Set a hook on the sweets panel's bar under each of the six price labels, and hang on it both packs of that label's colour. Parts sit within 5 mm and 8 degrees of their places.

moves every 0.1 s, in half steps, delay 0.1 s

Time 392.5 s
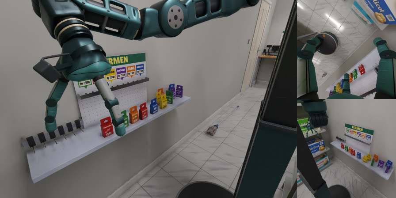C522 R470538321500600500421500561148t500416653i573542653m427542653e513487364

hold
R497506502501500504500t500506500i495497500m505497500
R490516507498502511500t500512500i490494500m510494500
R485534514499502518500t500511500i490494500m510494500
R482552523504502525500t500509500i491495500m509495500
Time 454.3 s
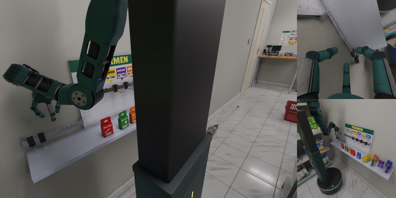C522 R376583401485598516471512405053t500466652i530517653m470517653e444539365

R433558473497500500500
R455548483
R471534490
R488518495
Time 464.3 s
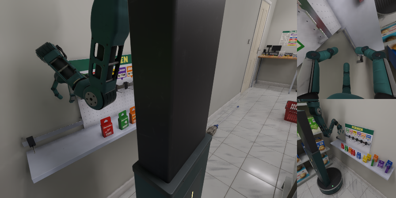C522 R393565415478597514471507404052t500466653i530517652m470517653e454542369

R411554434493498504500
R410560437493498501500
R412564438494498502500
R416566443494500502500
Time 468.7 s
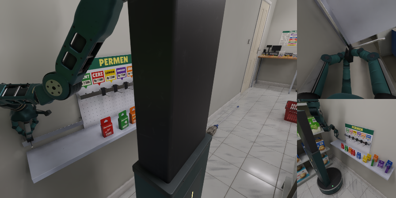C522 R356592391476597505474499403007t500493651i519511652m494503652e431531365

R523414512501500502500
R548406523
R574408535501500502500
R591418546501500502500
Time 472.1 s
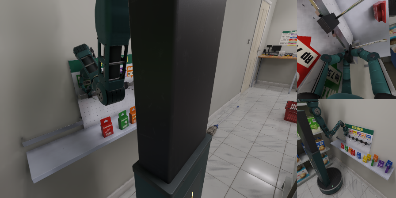C522 R413566444469595511474502404007t500493652i519511651m494503652e464544378

Rt500506497i490494497m510494494
R500500500t500508496i489494495m512493492
Rt500506497i491495496m509495494
Rt500502499i497498499m503498498
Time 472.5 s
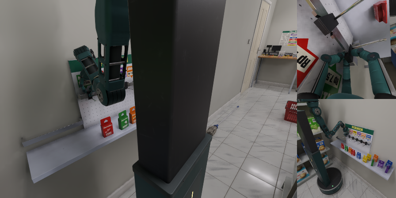C522 R413567445469595511474502404008t500493652i519511651m494504652e464544378

Rt500499500i501500500m499500500
hold
Rt500498500i501501500m499501500
Rt500498500i502501500m498501500
Rt500493500i505503500m494504499
Rt500485500i511507500m484509499
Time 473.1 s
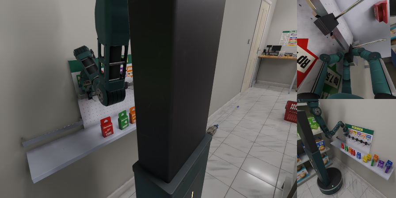C522 R413567445469595511474503404015t500489652i522513652m491505652e465544378

Rt500483500i512507500m482510499
Rt500487500i508505500m487507500
Ri502501501m494503501
Ri498499501
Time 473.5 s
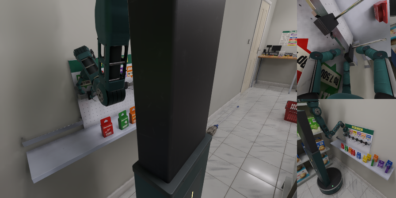C522 R413567445469594511474503404047t500472652i533519652m475514652e465544378

Ri497498501
Ri496498500
R500496500i496498500
R502482499i496498500
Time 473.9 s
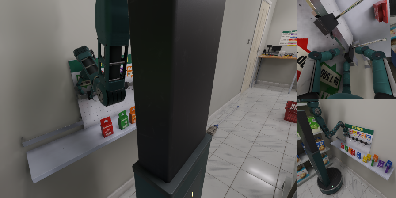C522 R413566445469594511474503404045t500471652i529517653m475515653e464544378

R505466496i496498500
R506460492
R507460486500498497500
R507458465500492497500
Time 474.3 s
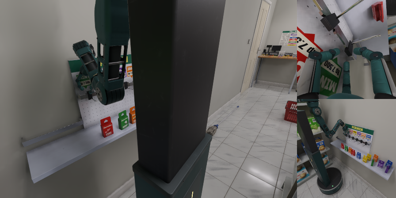C522 R414559443470595511474503403042t500471652i526515653m475515653e463543379

R504454439502486496500
R496454412503480495500
R485458392503476495500
R475470380505470493500
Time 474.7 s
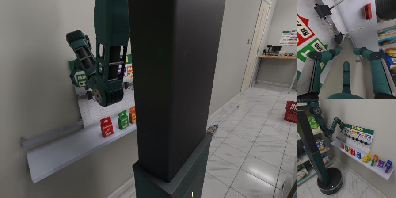C522 R413548423471595510490507401042t500471652i525515653m475515653e462544375

R467486376505468493500
R460506377505468493500
R456524383503470495500
R457538403503474495500
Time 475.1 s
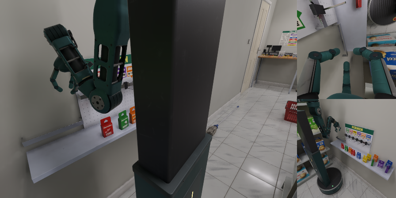C522 R404550397474596508512511401042t500471652i525515653m475515653e464546365

R463548424503480497500
R470546449502486499500
R480536470500490500500
R491520486
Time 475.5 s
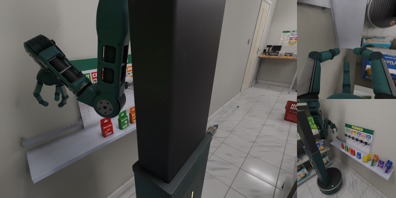C522 R399558388475597507521513403042t500471652i525515653m475515653e468546361

hold
R500502500500500500500
hold
B500500499
B500500496
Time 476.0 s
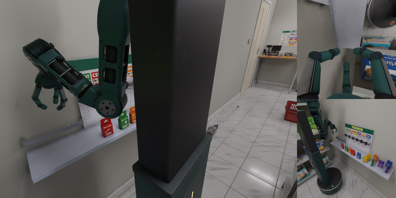C522 R399559387475597507522513403042t500471652i525515653m475515653e469547361

B500500491
B500500484
B500500477
B500500471
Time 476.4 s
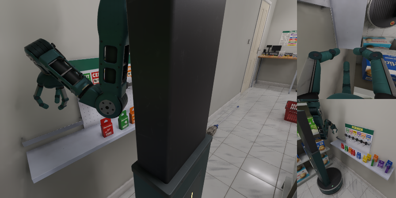C522 R401559392475597508518513402042t500471652i525515653m475515653e470547362

B500500466
B500500460
B500500454
R501500501 B500500448
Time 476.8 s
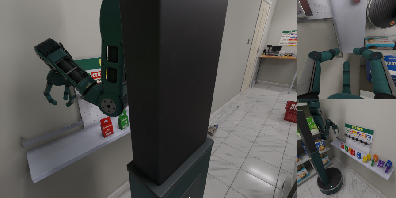C522 R406559402476597511506513401042t500471652i525515653m475515653e472547365

B500500442
B500500438
B500500434
B500500431
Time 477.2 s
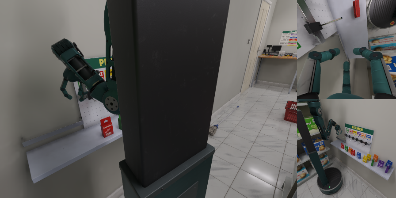C522 R416559416478597515491513401042t500471652i525515653m475515653e475547369

B500500426
B500500422
R501498503 B500500420
B500500418
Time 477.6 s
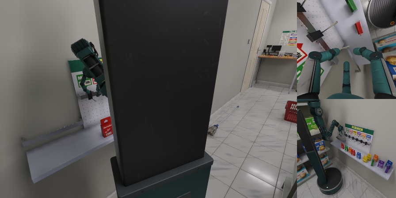C522 R436559433483597519466513407042t500471652i525515653m475515653e481547373

R500500500 B500500416
B500500415
B500500413
B500500412
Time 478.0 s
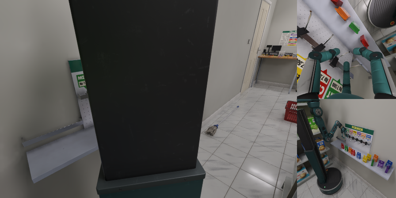C522 R457559444487597523447513416042t500471652i525515653m475515653e488547376

B500500413
B500500413
B500500414
B500500415
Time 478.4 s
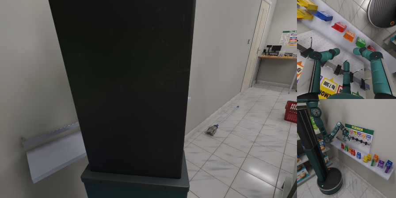C522 R483559451493597525427513433042t500471652i525515653m475515653e496547377

B500500418
B500500421
B500500424
B500500427
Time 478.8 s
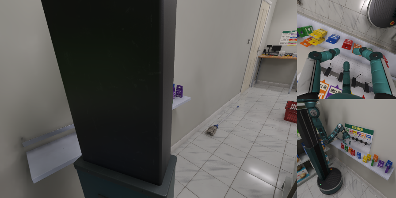C522 R508559451500597526413513452042t500471652i525515653m475515653e503547376

B500500431
B500500435
B500500440
B500500446
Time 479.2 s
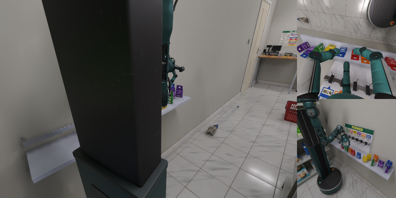C522 R529559447505597526405513471042t500471652i525515653m475515653e509547374

B500500451
B500500456
B500500461
R499500501 B500500467
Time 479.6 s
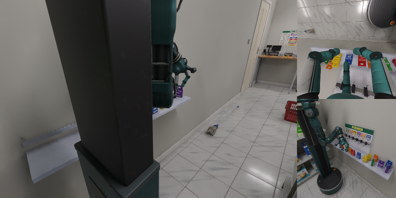C522 R544559440509597525402513486042t500471652i525515653m475515653e512547372

B500500474
B500500481
B500500487
B500500493
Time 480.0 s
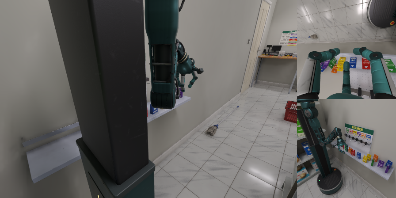C522 R549559437510597524401513491042t500471652i525515653m475515653e514547371

B503500498
B510500500
B521500501
B532500501
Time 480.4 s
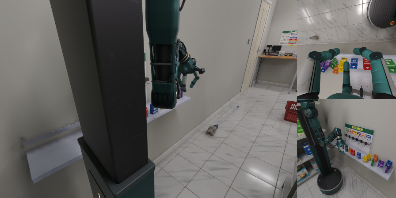C522 R552559438511596524401513492042t500471652i525515653m475515653e517547374

B541500500
R507504507 B549500500
B556500500
B563500500
